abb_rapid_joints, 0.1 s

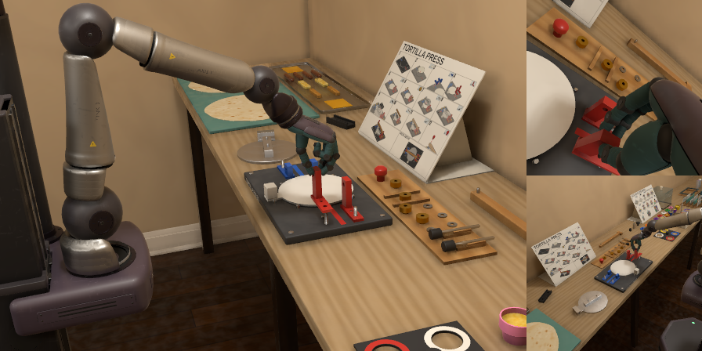R joints -17 8 -12 107 -7 28 14, 543 47 130, 1 0 -100, 100 -5 1, 9, tips 15 33 124, 24 56 126, 6 57 125, -10 43 56, -22 41 51. Torso joints 581. Base. Camera 119 -1224 682, 21 90 -39, 96 -26 -7
MoveAbsJ [-17.2,8.3,-12.4,106.6,-7.4,28.3,13.8], vmax, fine, tool0;
g_MoveTo 9.0;
Set_thumb [15.1,32.6,124.3];
Set_index [24.5,56.1,125.6];
Set_middle [6.5,57.0,125.2];
Set_ring [-10.4,42.5,55.7];
Set_little [-21.9,41.5,50.7];
Set_torso [581.0];
Set_base [0.0,0.0,0.0];

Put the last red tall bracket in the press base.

MoveAbsJ [-18.7,8.8,-13.0,106.7,-10.6,28.2,16.6], vmax, fine, tool0;
g_MoveTo 0.0;
Set_thumb [17.6,50.6,118.3];
Set_index [22.6,48.1,122.5];
Set_middle [6.0,49.2,121.9];
Set_ring [-10.6,42.8,55.4];
Set_little [-21.2,40.6,51.2];
Set_base [0.1,0.1,0.0];
